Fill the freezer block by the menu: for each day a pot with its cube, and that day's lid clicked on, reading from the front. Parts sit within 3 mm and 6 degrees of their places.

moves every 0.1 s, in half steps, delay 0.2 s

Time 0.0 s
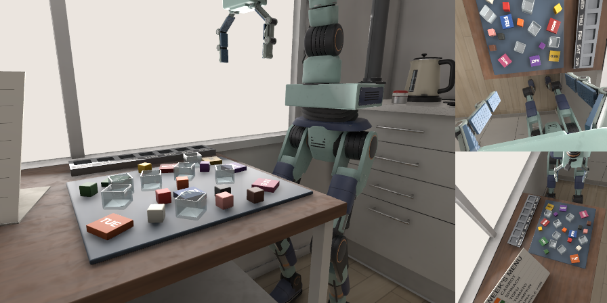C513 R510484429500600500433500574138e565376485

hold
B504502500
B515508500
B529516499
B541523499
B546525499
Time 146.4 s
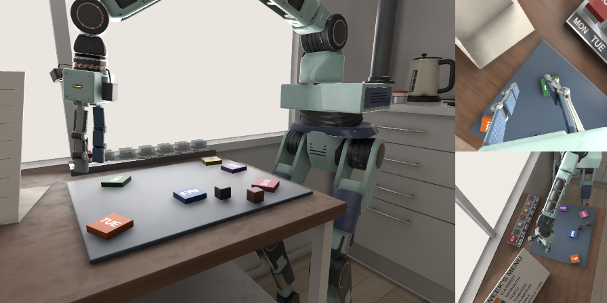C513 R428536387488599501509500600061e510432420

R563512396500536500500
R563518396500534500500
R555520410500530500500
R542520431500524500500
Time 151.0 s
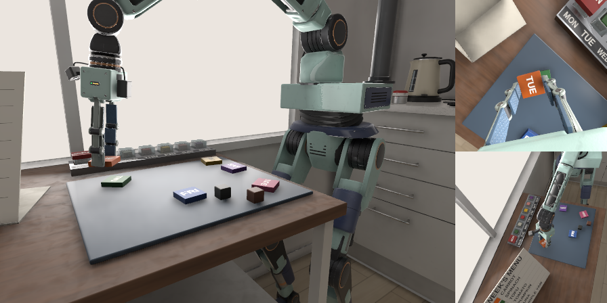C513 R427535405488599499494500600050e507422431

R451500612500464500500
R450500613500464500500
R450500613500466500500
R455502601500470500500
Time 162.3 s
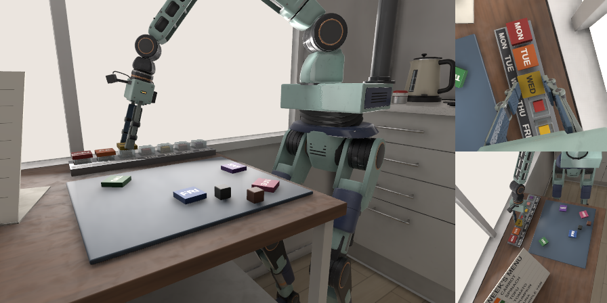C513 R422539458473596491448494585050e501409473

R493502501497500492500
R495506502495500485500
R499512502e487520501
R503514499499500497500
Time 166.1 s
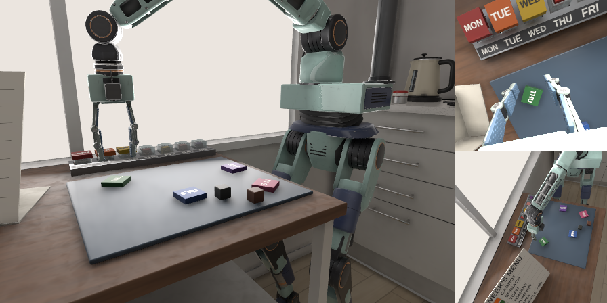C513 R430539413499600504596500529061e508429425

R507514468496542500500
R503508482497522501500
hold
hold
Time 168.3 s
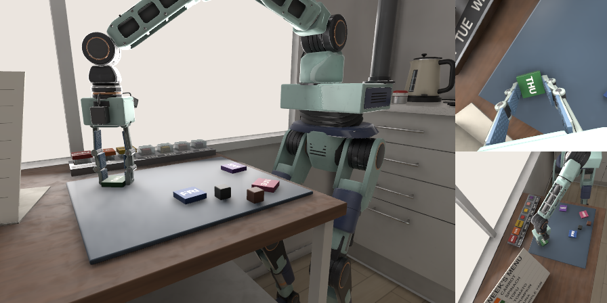C513 R432550405500600500600500493050e507437421

R500500500500500500490
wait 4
R500488500
R499474502500498500500
R500458511500488500500
R501448522500476500500
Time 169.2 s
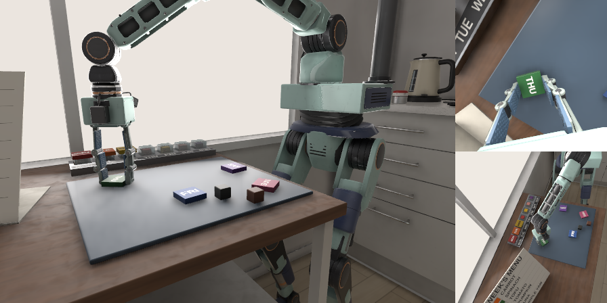C513 R432548405500600500600500493050e508435421

R502448542501456498500
R502454562501436498500
R501472579499420497500
R501488590499410497500
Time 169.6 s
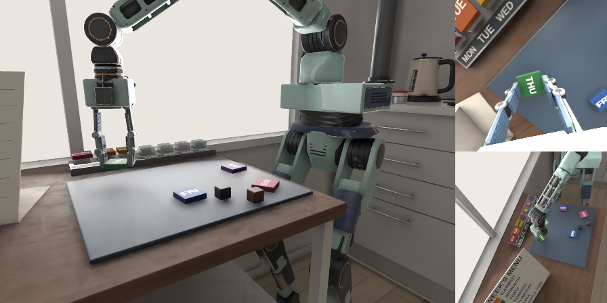C513 R433538412500600500598500520050e509424427

R502498594500404500500
R502498592500404500500
R502498594501402498500
R502500594499402497500
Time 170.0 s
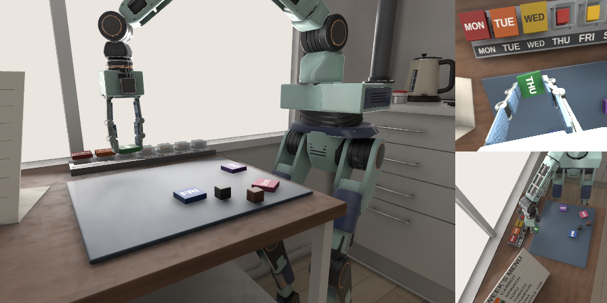C513 R433535432500600500564500577050e505416441

R502500592498402499500
R501500590500406500500
R502502581500416500500
R501506564500432500500
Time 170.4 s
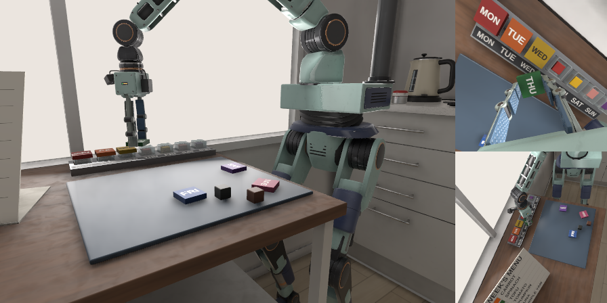C513 R434535453500600500494500600050e502411458

R501508544500452500500
R502510527500472500500
R500508511500488500500
R499506502
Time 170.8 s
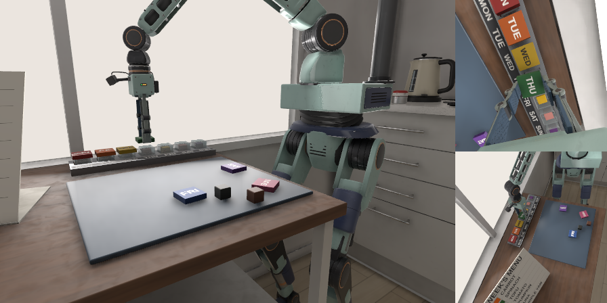C513 R434536465500600500451500587050e501410467

hold
hold
hold
R504508500503500508500
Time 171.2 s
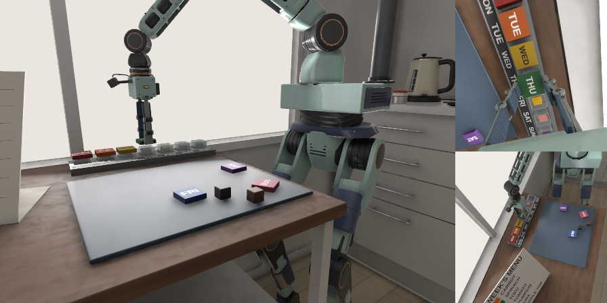C513 R434537466500600500448500585050e500411468

R509516499505500515500
R507514499503500512500
R501508498500500504500
R496506500
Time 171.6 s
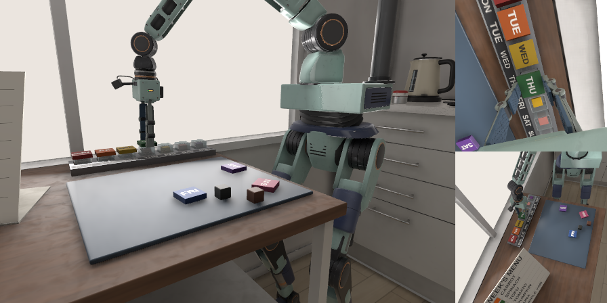C513 R435540466492600502448494585050e502409466

R490502502
R493502501497500492500
R497506501495500485500
R500512500498500488500
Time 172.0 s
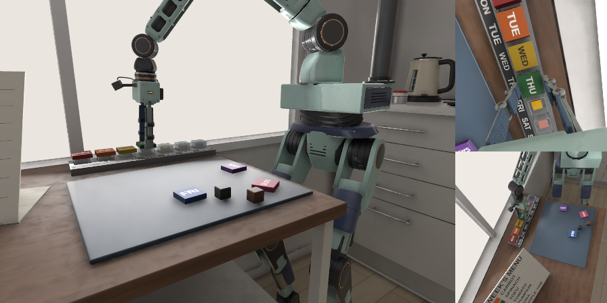C513 R434541466495600501448496585050e501411467

R502514501
hold
hold
hold
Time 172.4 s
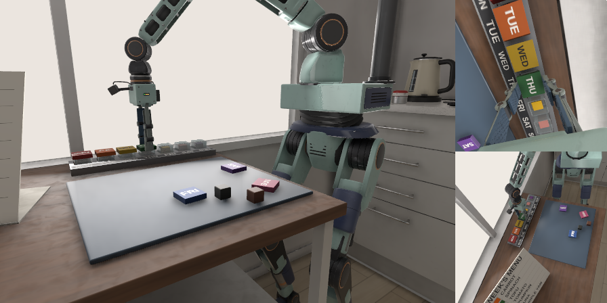C513 R434543466500600500448499585050e498414467

R502510501
R502518501
R502524501
R502528501
hold
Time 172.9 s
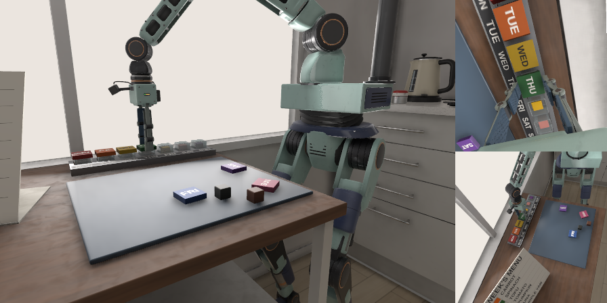C513 R434543466499600500448499585050e498414467

hold
R502512501
R502502501
R502498501
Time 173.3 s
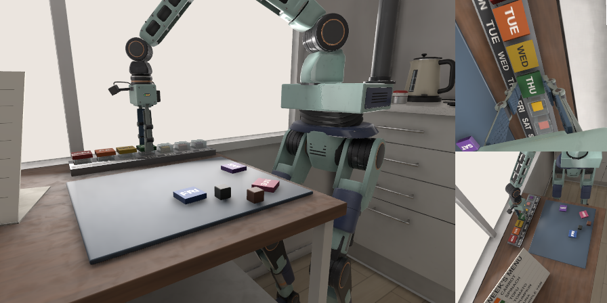C513 R434543466499600500448499585050e498414467

R502498501498500499511
hold
R500500500500500500500
hold
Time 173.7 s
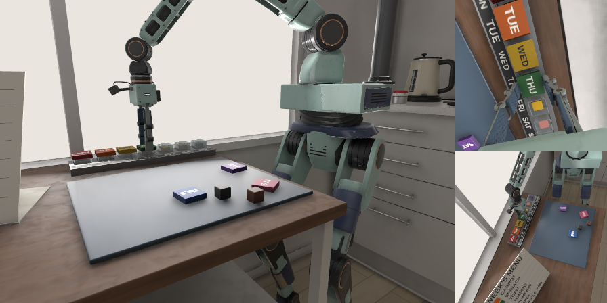C513 R434543466500600500448500585061e498414468

hold
hold
R500490500
R501480498
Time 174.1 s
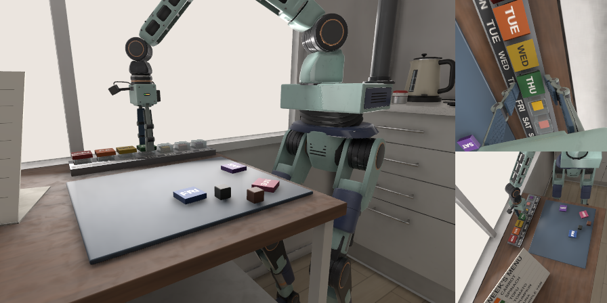C513 R434543466500600500448500585061e498414468

R507474488
R515476474500498500500
R526482448
R540494426501498498500
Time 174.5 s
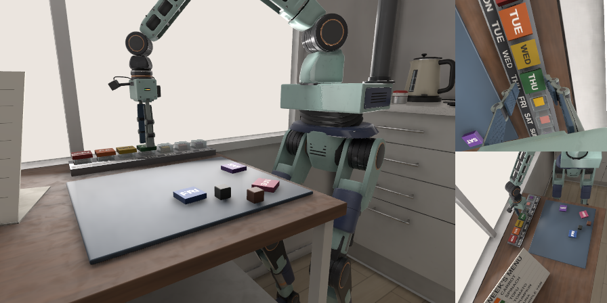C513 R436538463499600500447500585061e501410466

R550500406501496498500
R559500392500494500500
R561500387
R562500389500496500500
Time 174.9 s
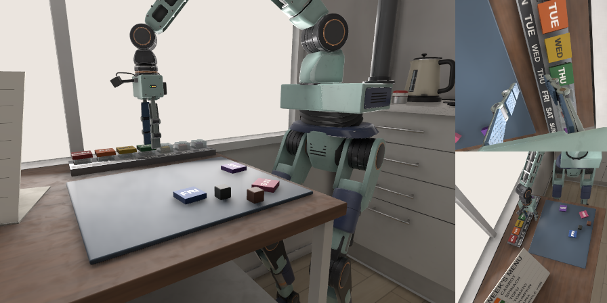C513 R446537443500600500445500583061e507405456

R559500392500496500500
R562500389501496498500
R561502387501494498500
R559504390
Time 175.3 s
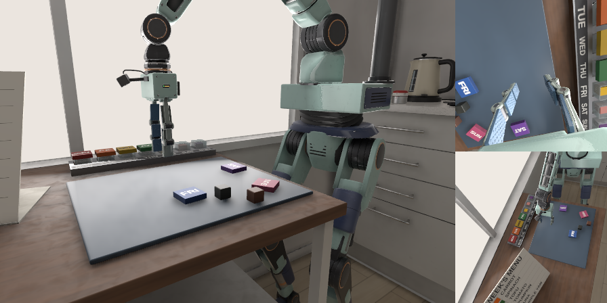C513 R460537419499600501443499582061e515403442

R561510391498496499500
R558516394498496499500
R549518410500496500500
R540518426
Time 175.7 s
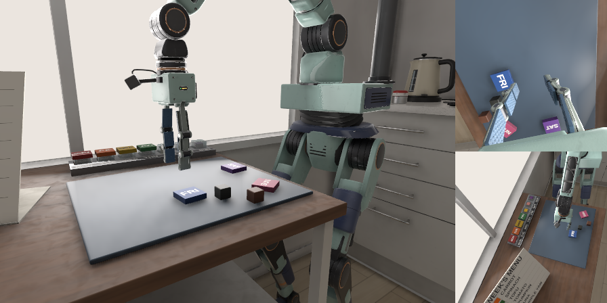C513 R473539395500600500440499580061e521406430

R527512453498498499500
R512508477
R504504491
hold
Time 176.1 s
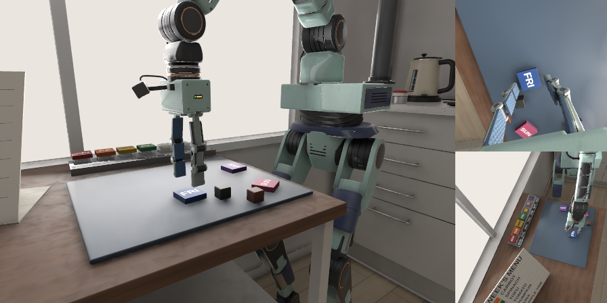C513 R479542383500600501439500579061e524409423

hold
hold
R500510500
R500520500
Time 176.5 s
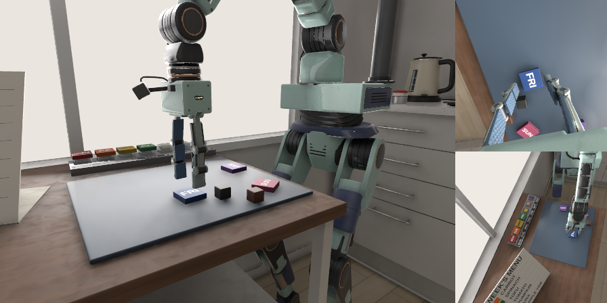C513 R479542383500600500439500579061e524409423

R499526502
R499528502
R500526500
R500520500
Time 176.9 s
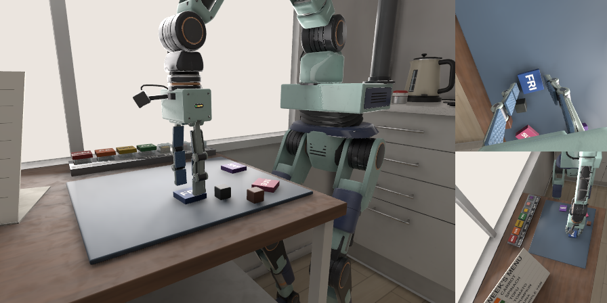C513 R479547383500600500439500579061e522412422

R500510500
hold
hold
hold
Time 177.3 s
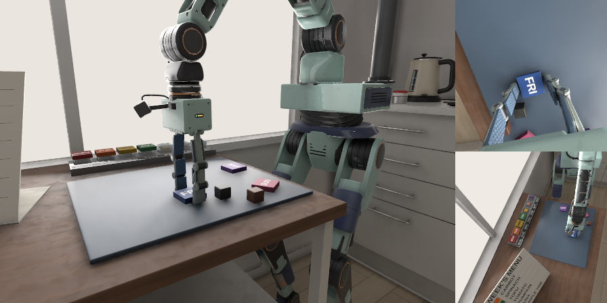C513 R479550383500600500439500579061e521414421

R500500500500500500460
R500500500500500500460
R500500500500500500460
R500500500500500500460
R500500500500500500490
R500500500500500500490
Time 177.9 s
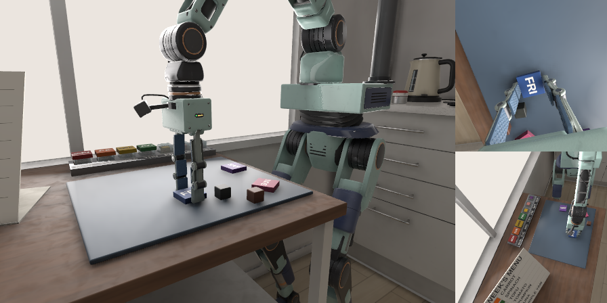C513 R479550383500600500439500579050e521414421

R500500500500500500490
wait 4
R500488500
R499474502
R496458509
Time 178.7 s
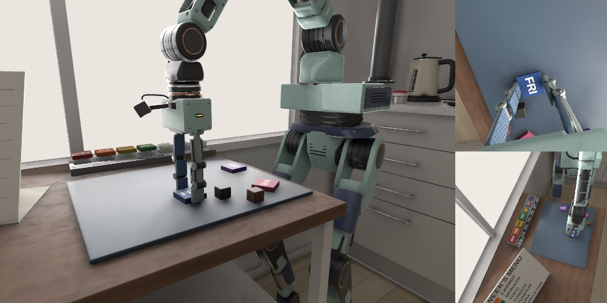C513 R479549383500600500439500579050e522413421

R493450521
R483450545500502500500
R474456572
R466474596501504498500
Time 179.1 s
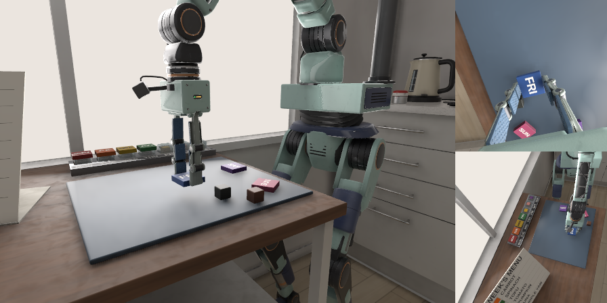C513 R477539388499600500439500579050e524406427

R461490614
R458498621500504500500
R457500623500504500500
R458500621502504501500
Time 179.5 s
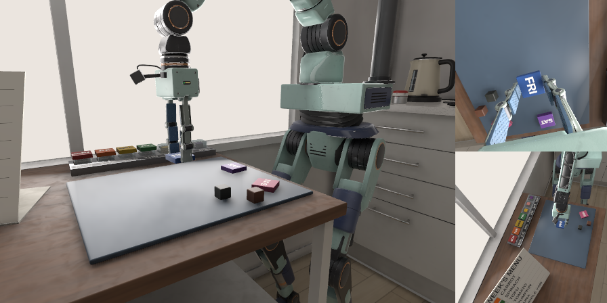C513 R468536412500600500441500581050e519400440

R458500621502506501500
R458500621
R458500621501504498500e476504553
R455500622501504498500
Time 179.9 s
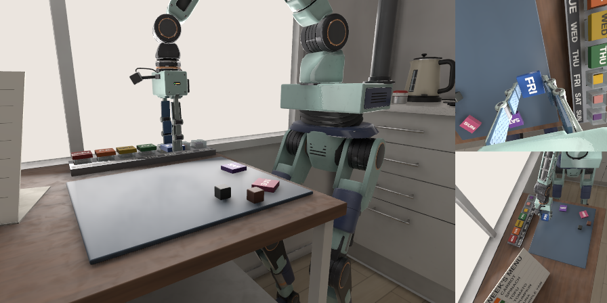C513 R459535439500600500444500583050e514399454

R456500620502504501500
R463504608502504501500
R469506589502504501500
R480508557
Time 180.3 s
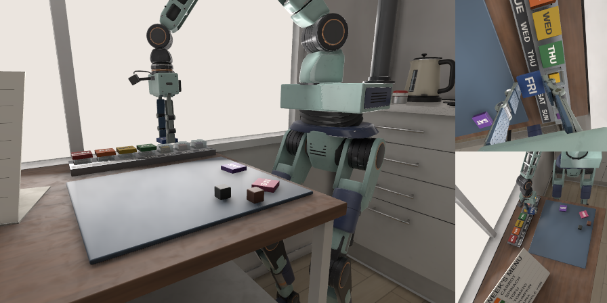C513 R450536465501600500446500584050e508401467

R488510534500502500500
R495508513
hold
R501502498
